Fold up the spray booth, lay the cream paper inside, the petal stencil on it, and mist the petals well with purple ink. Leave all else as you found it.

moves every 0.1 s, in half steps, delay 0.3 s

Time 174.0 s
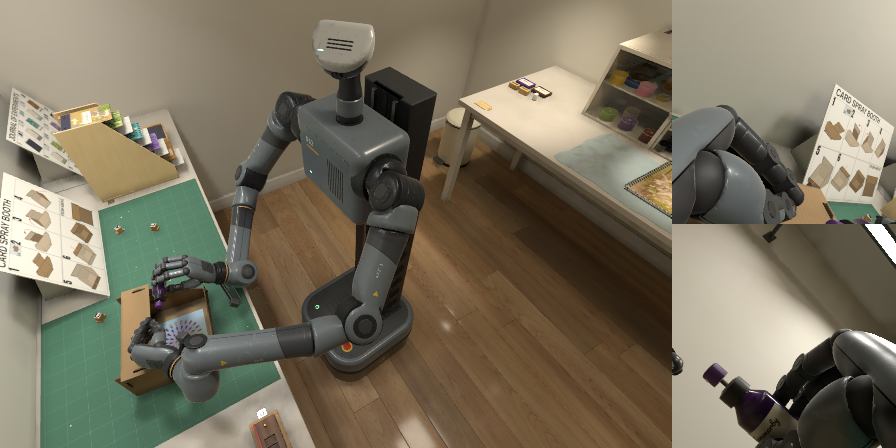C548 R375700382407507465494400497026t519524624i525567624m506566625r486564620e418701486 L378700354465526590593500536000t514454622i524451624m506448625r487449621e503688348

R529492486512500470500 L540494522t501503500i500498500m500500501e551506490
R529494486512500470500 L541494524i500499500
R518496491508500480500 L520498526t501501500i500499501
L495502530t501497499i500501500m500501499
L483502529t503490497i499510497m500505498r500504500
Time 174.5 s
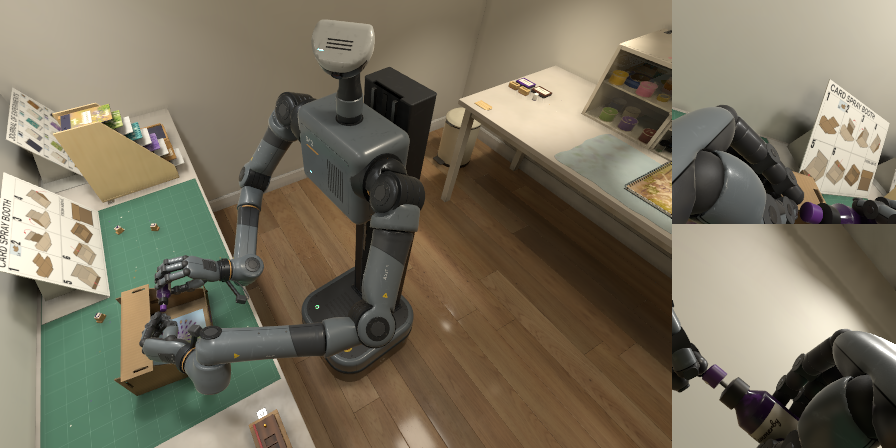C548 R380700379410528466474404490026t518524624i525567624m506566625r486565620e422704486 L386699358465526590593500536000t514458621i524449624m506448625r487449621e513689346

Rt504533488m500489496r499498500 L484500526t503495499i499507497m500504498
L489498523t503498500i500506498m500503499
Rt504534488i499482494m500489496r500496499 L495496521t504496500i500502499r500497499
R507498501 L499494516t504494499i500501499m500503498
R499500516 L501494515t505493499i500501499
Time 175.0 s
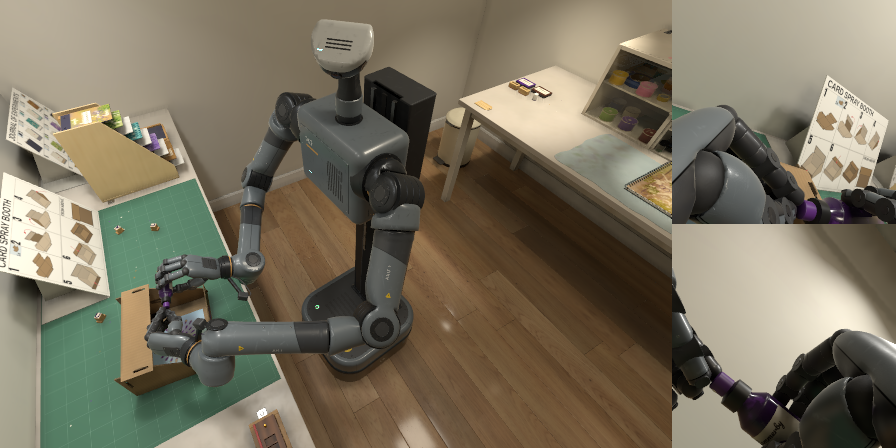C548 R379700380411532468470405489026t515524623i525567624m506567625r486567621e423705487 L385700361465526590593500536000t512458621i524452624m506448625r487452621e512690347

R487500536 L492496533t505492498i500502499m500504498
R481502550499500503500 L481498555t505490498i500503498
R486500539 L476498555t505490497i500504498m500505498
L479498542t505491497i500503498
L484498530t504494499i500502499m500504498
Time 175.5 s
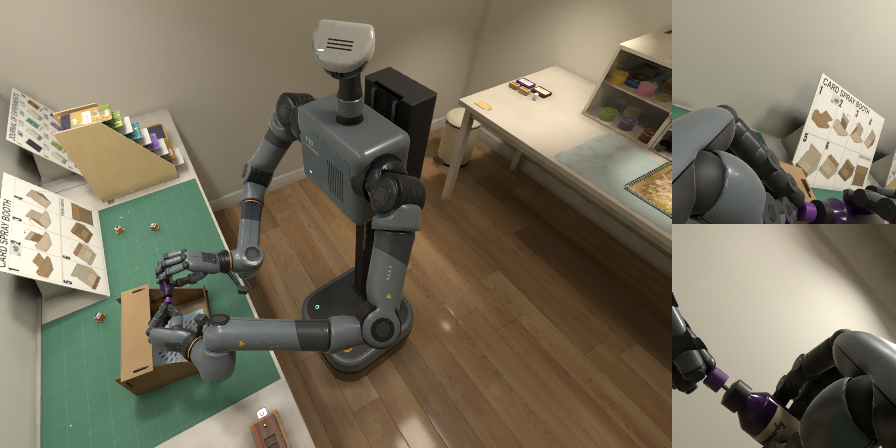C548 R377700387411531467471405489026t515524623i525567624m506567625r486567621e422704495 L384700366465526590593500536000t513457622i524452624m506448625r487448620e512691347

L488500522t505493498
L490498521i500503498
R509500491500496500500 L494496519t505494499i500502499
L503496505t505493498
R509500491 L511496486
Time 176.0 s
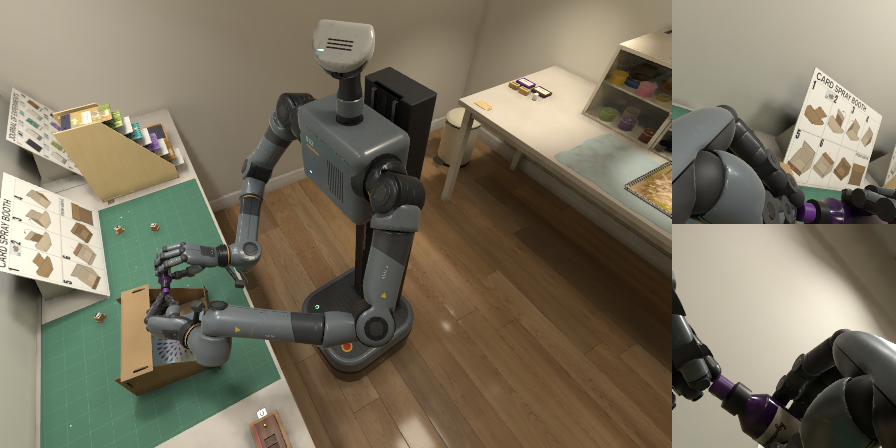C548 R376700390410531468471405490026t514524623i525567624m506567625r486567621e421704497 L381700371465526590593500536000t513457622i524452624m506447626r487448620e510691348

R507500492 L500496460t505494499i500501499
L482498442t505493498i500502499
L479500454
Lt504495498i500500499m500503498
Lt504494498i500501499m500504498
